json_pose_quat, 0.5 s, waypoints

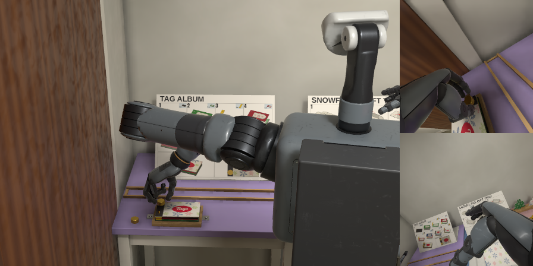R 490 -92 1213, 12 85 -50, 99 -15 -1, 96, tips 17 -13 122, 29 106 123, 6 107 125, -18 107 121. L 440 543 857, 0 0 -100, 36 -93 0, 27, tips 17 -26 123, 26 -69 125, 6 -69 124, -13 -41 59. Base. Camera -1015 39 1787, 88 23 -42, 25 -97 -1
{"right": {"position": [0.490, -0.092, 1.213], "rotation": [0.327, -0.658, -0.565, -0.375], "gripper": 0.096, "thumb": [0.017, -0.013, 0.122], "index": [0.029, 0.106, 0.123], "middle": [0.006, 0.107, 0.125], "ring": [-0.018, 0.107, 0.121]}, "left": {"position": [0.440, 0.543, 0.857], "rotation": [0.000, 0.983, 0.182, 0.002], "gripper": 0.027, "thumb": [0.017, -0.026, 0.123], "index": [0.026, -0.069, 0.125], "middle": [0.006, -0.069, 0.124], "ring": [-0.013, -0.041, 0.059]}, "base": [0.000, 0.000, 0.000]}

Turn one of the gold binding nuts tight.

{"right": {"rotation": [0.328, -0.658, -0.565, -0.375]}, "left": {"position": [0.440, 0.545, 0.857], "rotation": [-0.005, 0.743, 0.670, 0.006], "gripper": 0.030, "thumb": [0.017, -0.024, 0.123], "index": [0.025, -0.070, 0.125], "ring": [-0.013, -0.041, 0.066]}}
